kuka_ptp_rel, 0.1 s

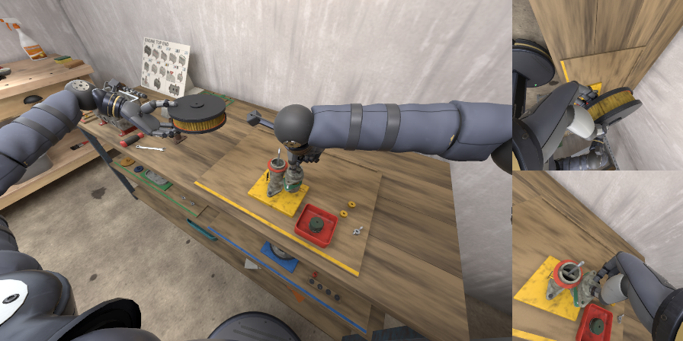R joints 103 14 -100 103 67 -94 110, 525 -1 160, 0 -1 -100, 93 -35 0, 1, tips 16 35 124, 16 57 124, 7 45 63, -10 43 56, -22 41 51. L joints 61 73 -51 77 139 -77 107, 565 366 256, 33 -93 17, -6 16 99, 42, tips 15 -19 124, 21 -76 125, 4 -76 125, -13 -75 122, -28 -72 109. Torso joints 647. Base. Camera 129 20 540, 67 17 -72, 24 -97 0

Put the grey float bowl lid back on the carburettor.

R: PTP_REL {A1 -0.22, A2 0.05, A3 -0.17, A4 0.06, A5 -0.26, A6 0.14, A7 0.11}
R: GRIP(0.0)
L: GRIP(27.1)
